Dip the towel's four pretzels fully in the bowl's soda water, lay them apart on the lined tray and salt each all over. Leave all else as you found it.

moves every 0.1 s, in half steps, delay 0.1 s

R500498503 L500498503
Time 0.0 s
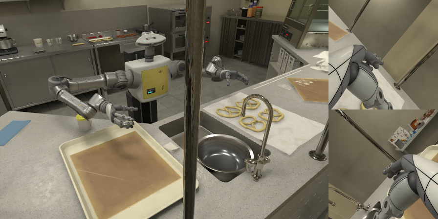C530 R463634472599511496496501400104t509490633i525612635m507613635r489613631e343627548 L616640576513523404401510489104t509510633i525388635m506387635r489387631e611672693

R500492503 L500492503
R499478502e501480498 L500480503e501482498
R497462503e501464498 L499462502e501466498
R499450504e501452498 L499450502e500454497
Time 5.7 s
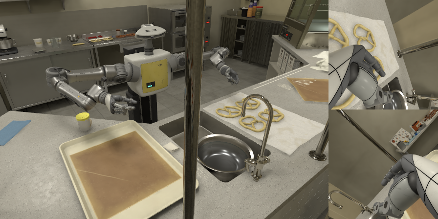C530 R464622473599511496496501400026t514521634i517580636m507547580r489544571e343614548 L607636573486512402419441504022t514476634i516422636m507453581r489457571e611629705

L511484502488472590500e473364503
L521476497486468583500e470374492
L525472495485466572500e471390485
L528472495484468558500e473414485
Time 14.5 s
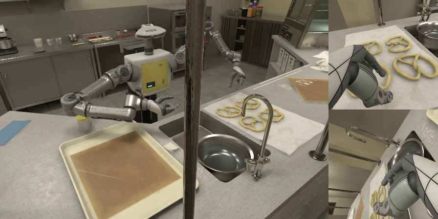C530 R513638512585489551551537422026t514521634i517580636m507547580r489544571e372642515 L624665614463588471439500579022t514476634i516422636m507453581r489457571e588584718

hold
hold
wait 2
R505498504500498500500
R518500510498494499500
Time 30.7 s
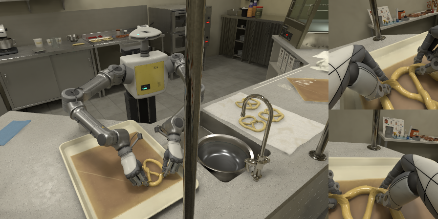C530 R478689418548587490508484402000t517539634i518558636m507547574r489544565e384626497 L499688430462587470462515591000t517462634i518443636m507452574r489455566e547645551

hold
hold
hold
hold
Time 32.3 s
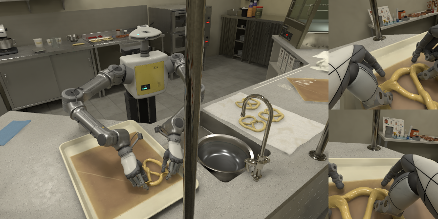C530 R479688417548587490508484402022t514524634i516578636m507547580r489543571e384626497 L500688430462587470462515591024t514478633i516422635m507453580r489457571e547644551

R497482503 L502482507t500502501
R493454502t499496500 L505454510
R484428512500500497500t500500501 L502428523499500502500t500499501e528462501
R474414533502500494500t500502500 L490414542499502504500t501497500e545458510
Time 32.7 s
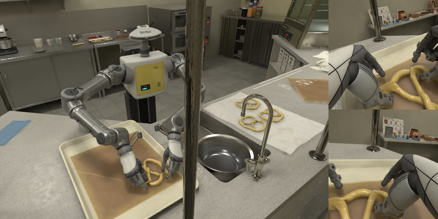C530 R478683417548587490508484402026t514521634i516578636m507547580r489543571e381622498 L500683431462587469462515591026t514480634i516422635m507453580r489457571e551640551

R478418555505498494500t501503500 L492418564501502508500t501497500e561464516
R500428574505494494500 L509430582502500507500
R530452584505490497500 L536450590503498505500
R559472588504488498500 L560472589505498504500t500499500
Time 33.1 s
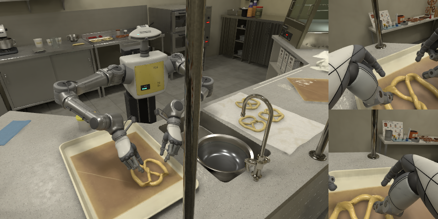C530 R475668429552585493509487401023t514523634i516578636m507547580r489543571e373614503 L500667444459586469461514591023t514477634i516422635m507453580r489457571e567635557

R574486588504486498500 L576488587506496502500e590494555
R577492585504486501500 L578494587506496500500e586488559
R575492584504488501500 L577494585506498500500
R578492587503488500500 L578492587506498500500
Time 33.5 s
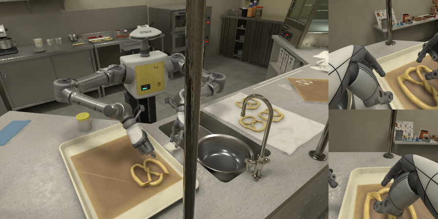C530 R490665446553585500518489402023t514523634i516578636m507547580r489543571e378613501 L515665462459586470458512590022t514476634i516422635m507453580r489457571e586634569

R578494587503490500500e548500478 L581494584506500500500
R580494585504494501500e558498476 L585496579507504498500
R580494585504500501500e570502474 L589496572507508498500
R580496585503504500500e578502475 L594496566506510500500
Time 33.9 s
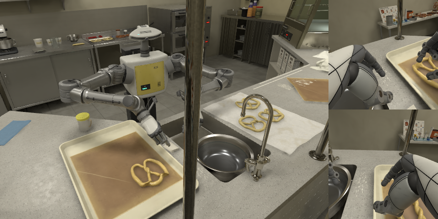C530 R504664461553585505523491403023t514523634i516578636m507547580r489543571e385613497 L529664476459587472458510590022t514476634i516422635m507453580r489457571e597633581

R581498584503508500500e589508474 L595498558506514500500
R581498584503514500500e603508476 L596500554506518500500
R583500585504518501500 L595500546504524498500
R584502583502522501500 L598502540504526498500
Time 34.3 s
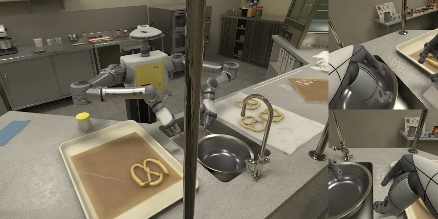C530 R520664478553585504517494402023t514523634i516578636m507547580r489543571e403613492 L548664488458588479467507594022t514476634i516422635m507453580r489457571e609627599

R584502581502526501500 L596502530504530498500
R585504579503532500500 L592502522504532498500
R586506578503534500500 L588504515505536497500
R588506576503536500500 L582504513504538495500
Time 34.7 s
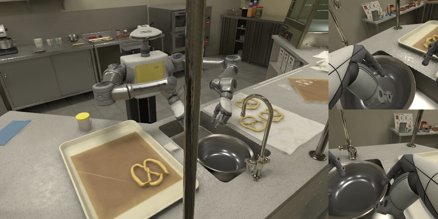C530 R538665494553585496499496400023t514523634i516578636m507547580r489543571e431615491 L568665495455589490487504599022t514476634i516422635m507453580r489457571e614620611

R587506573503538500500 L576504513503538497500
R589506572503538500500e656496567 L572504512503538497500
R592506571503536500500e648466583 L567504511503540497500
R593504567501536498500e640462598 L562504511503538497500
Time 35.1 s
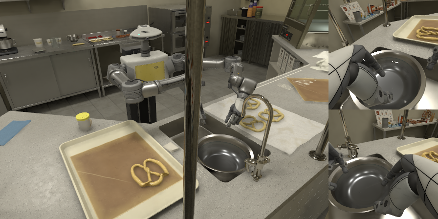C530 R559667511550585483469499405023t514523634i516578636m507547580r489543571e471613506 L587666498456590506517502598022t514476634i516422635m507453580r489457571e613623607

R587502562501534498500e627472604 L556504512503536497500
R578502554501530498500e604486600 L548504512501532496500
R554500536501520498500e568492575 L530502508501522496500
R524498518 L512498505
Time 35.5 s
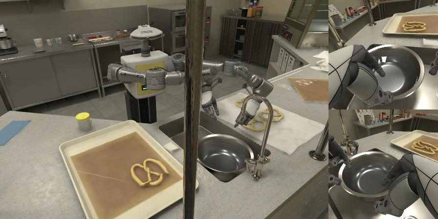C530 R577668522545585472448499414023t514523634i516578636m507547580r489543571e493608525 L599668501460590516540501591022t514476634i516422635m507453580r489457571e609625599

hold
L494498500501502498500
hold
hold
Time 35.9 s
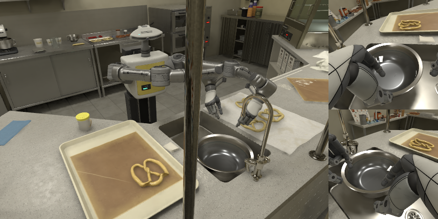C530 R579668523544585472447500415023t514523634i516578636m507547580r489543571e494608526 L600667501461590518543500590022t514476634i516422635m507453580r489457571e608625598

hold
hold
L495496503
R494498500
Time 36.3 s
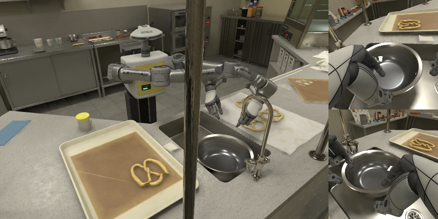C530 R579668523545585472447500415023t514523634i516578636m507547580r489543571e494608526 L600668501461590518543500590022t514476634i516422635m507453580r489457571e608625598

R494498500
L496498502
hold
hold
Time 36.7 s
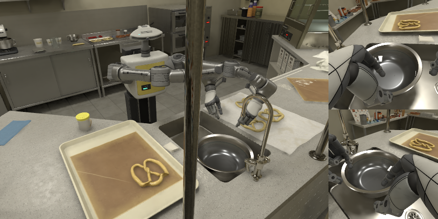C530 R578668523545585472447500415023t514523634i516578636m507547580r489543571e494608526 L600668501461590518543500590022t514476634i516422635m507453580r489457571e608625598

hold
B499506499
B498516499
B497529498
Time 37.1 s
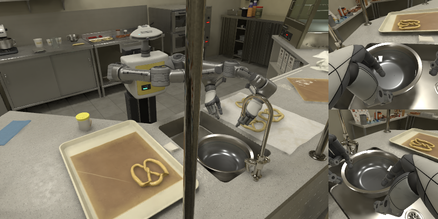C530 R579668523545585472447500415023t514523634i516578636m507547580r489543571e496608528 L600668502462590519543500590022t514476634i516422635m507453580r489457571e611625599

B496540497
B495549496
B495555496
B495559496
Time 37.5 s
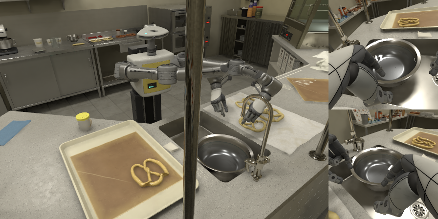C530 R590668531544585472446500416023t514523634i516578636m507547580r489543571e506608535 L612668509462590519544500590022t514476634i516422635m507453580r489457571e621625606

B494559496
B494557496
B495552496
B496544496
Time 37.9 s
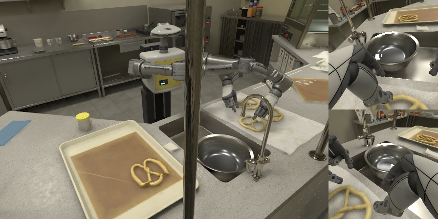C530 R610668543544585471445500416023t514523634i516578636m507547580r489543571e525608548 L631668521462590519545500589022t514476634i516422635m507453580r489457571e641625617

B496535497
B497524499
B499512500
hold
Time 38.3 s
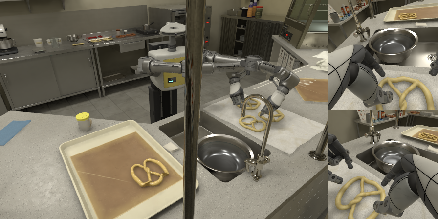C530 R622668551544585471444500417023t514523634i516578636m507547580r489543571e536608555 L643668528462590519546500589022t514476634i516422635m507453580r489457571e653625624

hold
hold
hold
hold
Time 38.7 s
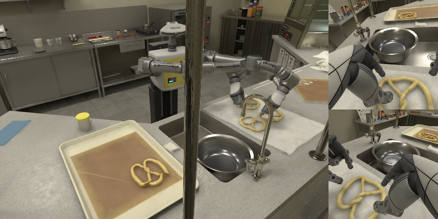C530 R621668550544585471444500417023t514523634i516578636m507547580r489543571e537608556 L642668528462590520546500589022t514476634i516422635m507453580r489457571e654625624

hold
hold
hold
R490514481 L484514488t500503500i500497500
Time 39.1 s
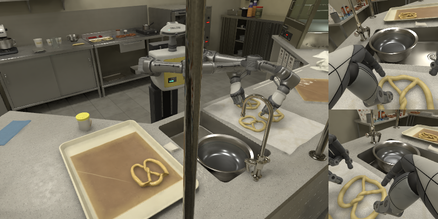C530 R622668551544585471445500417023t514523634i516578636m507547580r489543571e538608556 L643668528462590519546500589022t514476634i516422635m507453580r489457571e654625625

R484532460 L471532475498500499500t499506500i500494500
R479544445502502501500 L462544464500500497500
R479544442 L459544462500500497500
R481544452502502501500 L462544470498500496500
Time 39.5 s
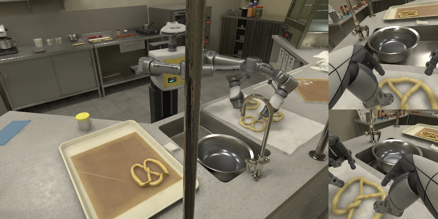C530 R620673544543585471444500417023t514523634i516578636m507547580r489543571e535611552 L639673524463591519546500589030t513481634i516417635m507453580r489457571e652628620

R485544463 L472544481
R490542478 L482542490497500497500
R495538488502500501500 L488540495
R498536496 L492536501498500499500e491518489
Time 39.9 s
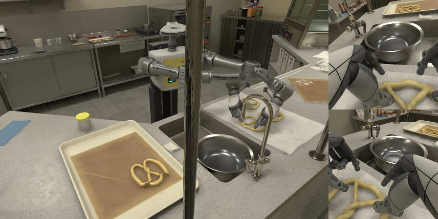C530 R617684535542586471443500418023t514523634i516578636m507547580r489543571e532618549 L633684518464592519546500589031t513482634i516416635m507453580r489457571e649635616

R498532499 L495532503500500497500e492512491
R497518500 L497518503
R496504502
R496496502500500500500
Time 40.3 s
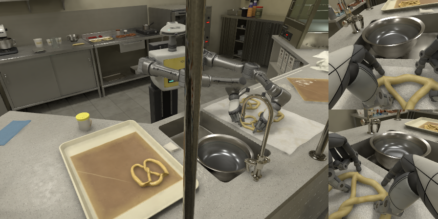C530 R618690535542586472443500418023t514523634i516578636m507547580r489543571e533620549 L633690518465592519546499589031t513482634i516416635m507453580r489457571e648636616

hold
Lt500501499
hold
R499498502
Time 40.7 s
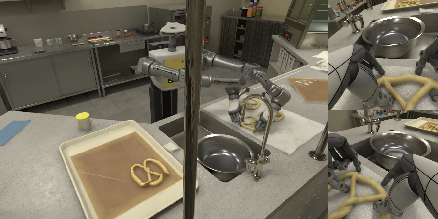C530 R617690535542586472443500418023t514523634i516578636m507547580r489543571e533620549 L633690518465592519546499589031t513482634i516416635m507453580r489457571e648636616

hold
hold
Lt500500501
hold
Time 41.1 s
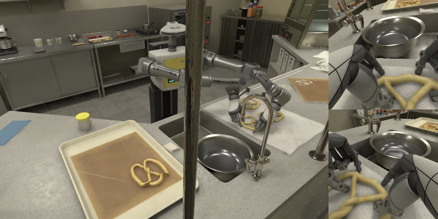C530 R618690535542586472443500418023t514523634i516578636m507547580r489543571e533620549 L633690518465592518546499589032t513483633i516416635m507453580r489457571e648636616

hold
Rt501504500i500496500 Lt501497500i500503500
Rt501505500i500494500 L497498503t501495500i500505500
Rt501505500i500494500
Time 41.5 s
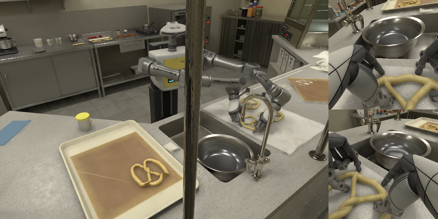C530 R618690535542586472443500418020t514525634i516576636m507547580r489543571e533620549 L633690518465592518546499589030t513482634i516418635m507453580r489457571e648636616

Rt501505500i500494500 Lt501496500i500505500
Rt501505500i500494500 Lt501496500i500505500
Rt501505500i500493500 Lt501496500i500505500
Rt501505500i501493500 Lt501495500i500505500
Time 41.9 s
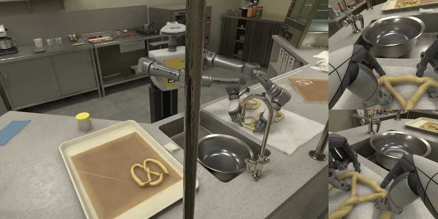C530 R618690535542586472443500418012t515531634i516570636m507547580r489543571e533620549 L633690518465592518546499589022t514477634i517424635m507453580r489457571e648636616

Rt501505500i501492500 Lt501495500i500505500
Rt501506500i501491499 Lt501495500i500505500
Rt501506500i501491499 Lt501495500i500505500
Rt501507500i501491499 Lt501495500i500506500
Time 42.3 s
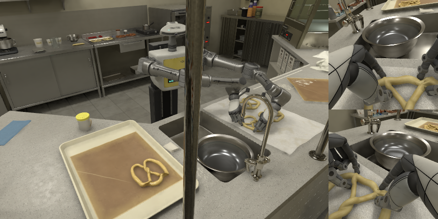C530 R618690535542586472443500418006t516534635i517564637m507547580r489543571e533620549 L633690518465592518546499589016t515472634i517428636m507453580r489457571e648636616

Rt501508499i501491498 Lt501495500i500506500
Rt501509499i500496499 Lt501494500i500507500
Rt501507498i501492498m500500499 Lt501494500i501507500
Rt501508498i501491498m500500497r500500498 Lt501493499i501508499
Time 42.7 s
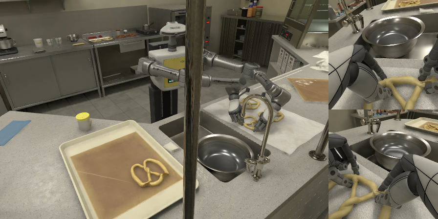C530 R618690535542586472443500418000t516538636i517561637m507547580r489543571e533620549 L633690518465592518546500589008t515468635i516434636m507453580r489457571e648636616

Ri502489497m500500496r500500497 Lt501493499i501509499
Rr500500497 Lt501493499i501508499
Rt501507498m500500497r500500497 Li501508499
Rt501507498r500501498 Lt501494500i501504499
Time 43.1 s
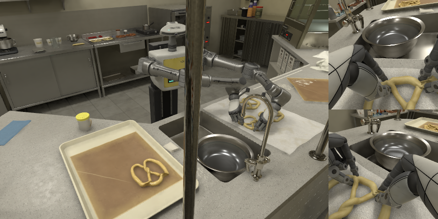C530 R618690535542586472443500418000t517539635i518559636m507547576r489543568e533620549 L633690518465592518546500589001t516463635i517439637m507453580r489457571e648636616

Rt501507498m500500498r500501498 Lt500497499i501506498
Rt501507498 Lt501493498i502510497m500500498r500500498
Rt501507498 Lm500500496r500500497
Rt501507498 Lt501493498r500500497
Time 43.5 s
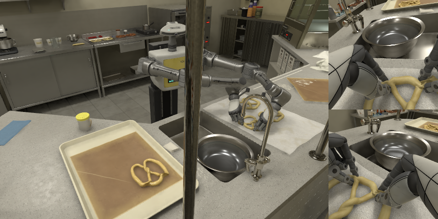C530 R618690535542586472443500418000t517539635i518559637m507547574r489544566e533620549 L633690518465592518546500589000t516463635i518441636m507453580r489457571e648636616

Lm500500497r500499497
Lm500500497
Lr500499498
hold
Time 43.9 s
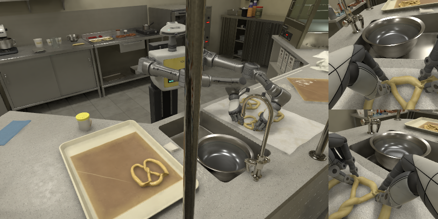C530 R618690535542586472443500418000t517539635i518559636m507547574r489544566e533620549 L633690518465592518546500589000t516462635i518442636m507453575r489456566e648636616

R503474505500496500500 L505472510498496499500
R514428515502488501500 L522426524500490500500
R508380512500480503500 L525378529500480500500
R487348497500474503500e453416472 L507350522500474500500e530422542
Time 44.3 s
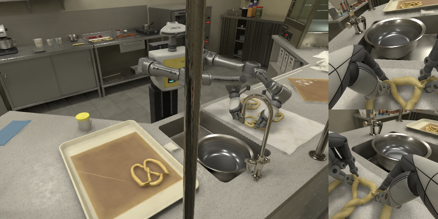C530 R620681536542587475448500414000t517539635i518558636m507547574r489544566e531612549 L636681521465592517541499591000t516462635i518443636m507453574r489455566e653629623

R448344463502468501500t501507498 L467346495500468500500e511416520
R405356420503462503500t501507498 L425356461500462500500e493418496
R368390383502454504500t501507498 L386390436502454501500e478432473
R345434361503444505500t501507498 L364432425502446501500e467442458
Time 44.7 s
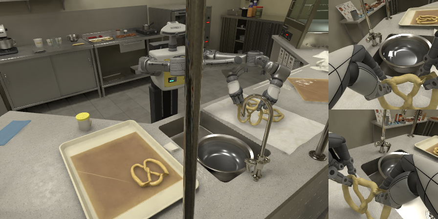C530 R608651527545588486470500405000t517539635i518558636m507547574r489544566e503595534 L628651517462592507518500598000t516462635i518443636m507453574r489455566e653612625

R336468347502438507500t501507498 L346468422499438502500
R333488342502434507500t501507498 L333490421499434502500
R345520349499436507500t501507498 L334520425497436500500
R364564364498442506500t501507498 L349566430498442499500
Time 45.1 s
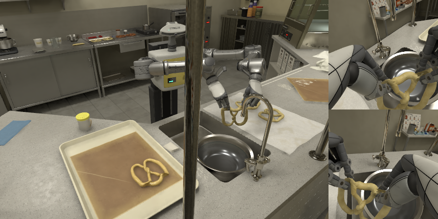C530 R579645500543590504508501400000t517539635i518558636m507547574r489544566e468598526 L601645502461592494480498598000t516462635i518443636m507453574r489455566e646605615

R405616399498458506500t501507498 L389618448498456496500
R455660445498478506500t501507498 L444662473498476496500e453592441
R497672479498494506500t501507498e515590489 L492672485501492496500
R519658484498500506500t501507498e536578489 L517660483
